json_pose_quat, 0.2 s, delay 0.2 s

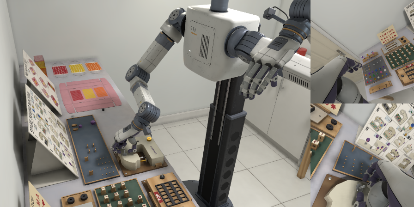R 492 5 56, 0 0 -100, 91 -41 0, 16, tips 17 25 106, 17 67 108, 6 43 74, -10 41 65, -21 40 58. L 320 473 535, 0 0 -100, -100 0 0, 96, tips 15 12 123, 21 -106 124, 4 -106 125, -13 -107 122, -28 -104 102. Base. Camera 939 921 859, -48 -74 -48, -85 53 4
{"right": {"position": [0.492, 0.005, 0.056], "rotation": [0.001, 0.839, 0.544, -0.001], "gripper": 0.016, "thumb": [0.017, 0.025, 0.106], "index": [0.017, 0.067, 0.108], "middle": [0.006, 0.043, 0.074], "ring": [-0.010, 0.041, 0.065], "little": [-0.021, 0.040, 0.058]}, "left": {"position": [0.320, 0.473, 0.535], "rotation": [0.000, -0.708, 0.707, 0.000], "gripper": 0.096, "thumb": [0.015, 0.012, 0.123], "index": [0.021, -0.106, 0.124], "middle": [0.004, -0.106, 0.125], "ring": [-0.013, -0.107, 0.122], "little": [-0.028, -0.104, 0.102]}, "base": [0.000, 0.000, 0.000]}

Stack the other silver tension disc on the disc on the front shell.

{"right": {"position": [0.493, 0.003, 0.062], "gripper": 0.014, "thumb": [0.017, 0.026, 0.106], "ring": [-0.010, 0.040, 0.066], "little": [-0.021, 0.039, 0.059]}}
